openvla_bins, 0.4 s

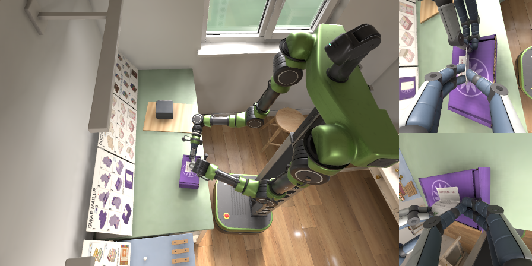R -45 156 1446, -16 91 38, 7 -38 92, 0, tips 0 -6 145, 12 2 146, -12 2 145. L -34 196 1376, -45 -1 89, 82 38 42, 0, tips 0 7 145, 12 -6 147, -12 -5 145. Base. Camera 1387, 6 -52 -85

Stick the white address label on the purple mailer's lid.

128 128 128 128 128 128 0 128 128 128 128 128 128 128 128 128 128 126 126 128 128 128 0 128 128 128 128 128 128 128 128 128 128 128 128
